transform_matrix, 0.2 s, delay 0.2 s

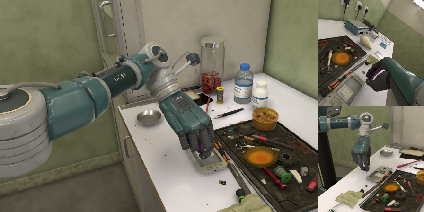R 618 -335 66, 16 -11 -98, 19 -97 14, 2, tips 16 38 124, 24 54 126, 7 56 126, -10 41 61, -21 40 55. Camera 398 -757 447, 26 83 -49, 94 -33 -8
matrix: 0.969 0.191 0.157 0.618 0.209 -0.972 -0.109 -0.335 0.132 0.139 -0.982 0.066; gripper: 0.002; thumb: 0.016 0.038 0.124; index: 0.024 0.054 0.126; middle: 0.007 0.056 0.126; ring: -0.010 0.041 0.061; little: -0.021 0.040 0.055

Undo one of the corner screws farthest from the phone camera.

matrix: 0.844 -0.534 0.038 0.621 -0.520 -0.835 -0.182 -0.334 0.129 0.134 -0.983 0.064; gripper: 0.000; thumb: 0.015 0.042 0.123; index: 0.024 0.053 0.125; middle: 0.006 0.053 0.124
